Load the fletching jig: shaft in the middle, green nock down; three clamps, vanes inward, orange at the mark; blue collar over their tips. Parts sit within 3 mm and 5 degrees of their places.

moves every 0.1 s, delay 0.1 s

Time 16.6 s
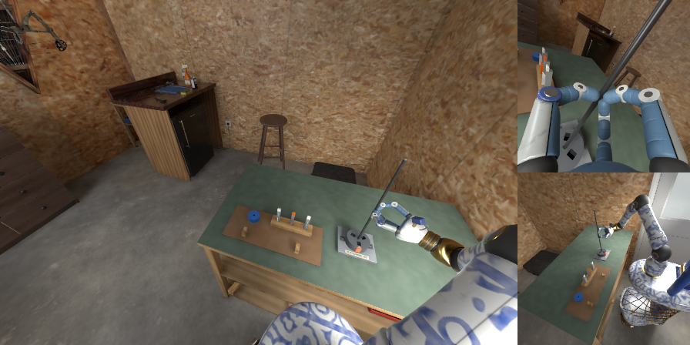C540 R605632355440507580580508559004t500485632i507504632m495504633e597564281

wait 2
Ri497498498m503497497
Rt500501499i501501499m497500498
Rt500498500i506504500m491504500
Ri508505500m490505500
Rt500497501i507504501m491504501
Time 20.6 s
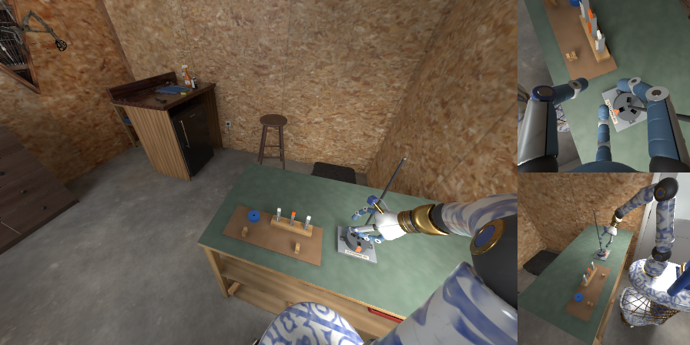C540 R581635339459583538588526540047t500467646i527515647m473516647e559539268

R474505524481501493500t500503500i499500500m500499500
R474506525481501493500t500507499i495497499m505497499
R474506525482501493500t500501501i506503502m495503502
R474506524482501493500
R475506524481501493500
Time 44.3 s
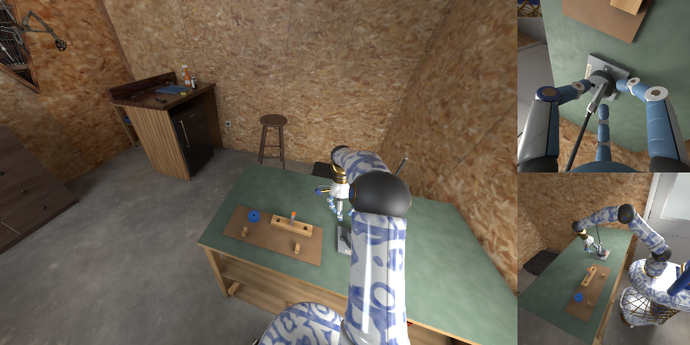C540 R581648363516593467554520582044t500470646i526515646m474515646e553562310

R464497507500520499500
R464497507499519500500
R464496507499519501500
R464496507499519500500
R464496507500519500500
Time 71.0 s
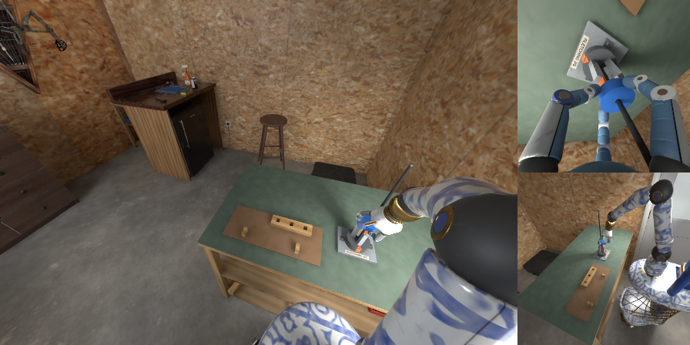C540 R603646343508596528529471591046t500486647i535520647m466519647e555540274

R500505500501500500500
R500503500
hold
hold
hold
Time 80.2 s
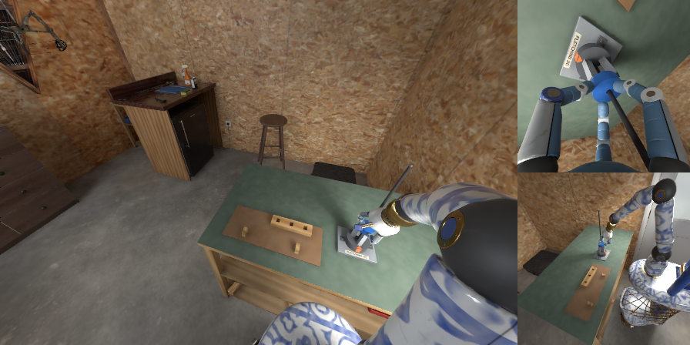C540 R602646345512593536529462588034t500475647i522512647m478512647e554539271

R496489489t500484500i514508500m486508500
R495485483t500487500i512507500m488507500
R492483475t500493500
R491483470m497502500
R490484470
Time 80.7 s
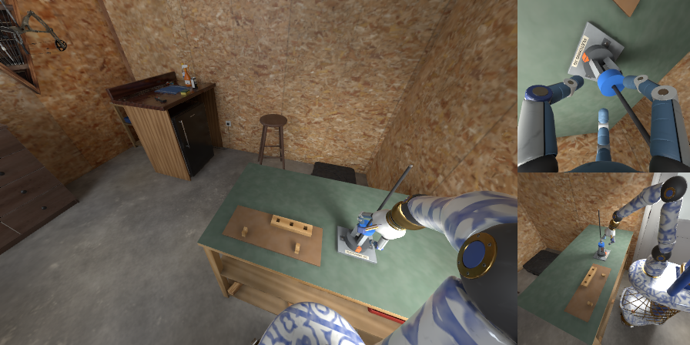C540 R600640338512593536529462588068t500458647i536521647m464521647e550536262

R491486472
R493490479
R496494487
R498498494
hold
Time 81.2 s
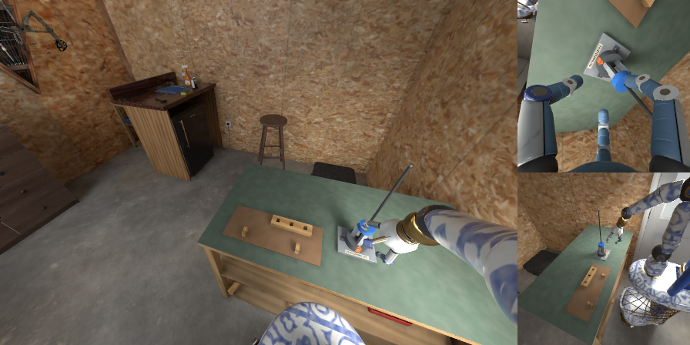C540 R596633325512592536529462588070t500457647i537522647m463521647e545535246

hold
hold
hold
hold
hold
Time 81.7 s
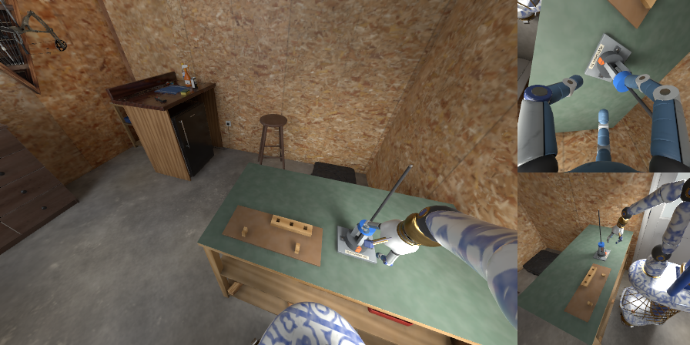C540 R595633325512593536529462588070t500457647i537522647m463521647e545535246

hold
hold
hold
hold
hold
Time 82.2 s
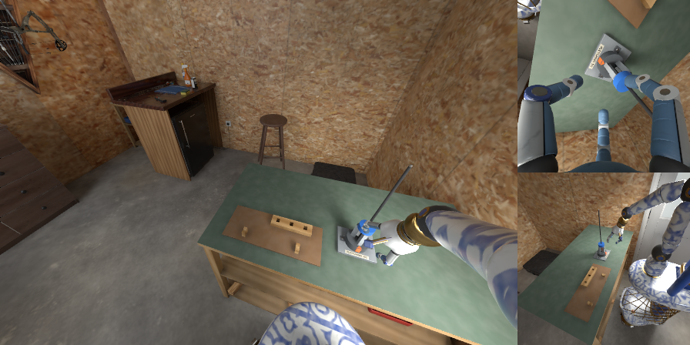C540 R595633325512593536529462588070t500457647i537522647m463521647e545535246

done
